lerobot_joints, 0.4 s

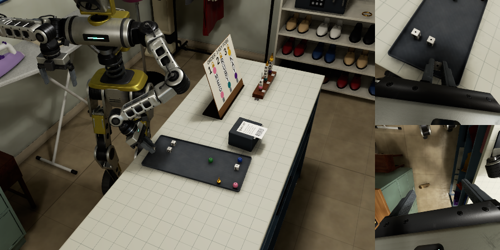R joints 118 29 -94 110 -64 91 -100, 357 -70 332, 0 0 -100, 0 100 0, 110. L joints 73 38 -108 102 -122 104 164, 383 288 40, -3 64 -77, 100 4 0, 17. Torso joints 471. Base. Camera 1460 680 1113, -75 -16 -64, -18 98 -4
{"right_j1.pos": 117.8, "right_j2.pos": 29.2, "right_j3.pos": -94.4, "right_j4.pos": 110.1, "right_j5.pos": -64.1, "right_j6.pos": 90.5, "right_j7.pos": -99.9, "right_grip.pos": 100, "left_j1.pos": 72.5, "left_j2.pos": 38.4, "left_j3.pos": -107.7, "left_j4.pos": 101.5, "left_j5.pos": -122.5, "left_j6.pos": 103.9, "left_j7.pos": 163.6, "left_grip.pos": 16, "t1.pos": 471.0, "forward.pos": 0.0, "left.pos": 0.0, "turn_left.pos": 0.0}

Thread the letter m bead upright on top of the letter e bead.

{"right_j1.pos": 117.8, "right_j2.pos": 29.2, "right_j3.pos": -94.4, "right_j4.pos": 110.1, "right_j5.pos": -64.1, "right_j6.pos": 90.5, "right_j7.pos": -99.9, "right_grip.pos": 100, "left_j1.pos": 75.5, "left_j2.pos": 56.9, "left_j3.pos": -103.9, "left_j4.pos": 114.4, "left_j5.pos": -118.8, "left_j6.pos": 102.0, "left_j7.pos": 163.4, "left_grip.pos": 10, "t1.pos": 471.0, "forward.pos": 0.0, "left.pos": 0.0, "turn_left.pos": 0.0}
